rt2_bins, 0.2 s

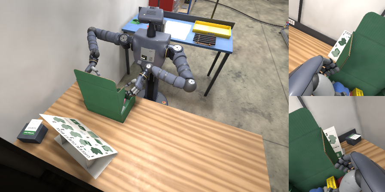R 500 -280 217, 46 74 -50, 85 -52 0, 55, tips 15 12 124, 20 81 125, 4 82 126, -12 82 122, -27 84 109. L 502 -13 217, 45 -74 -50, -85 -52 0, 55, tips 15 -11 125, 22 -81 125, 4 -82 125, -12 -82 121, -27 -85 109. Base. Camera 1107 331 962, -61 -21 -76, -36 93 2

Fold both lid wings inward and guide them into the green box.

0 123 127 122 128 128 134 112 128 128 128 128 128 128 128 128 128 128 128 128 128 128 128 123 129 121 128 128 123 111 128 128 128 127 127 128 128 128 128 128 128 128 128 128 128 128 128 128
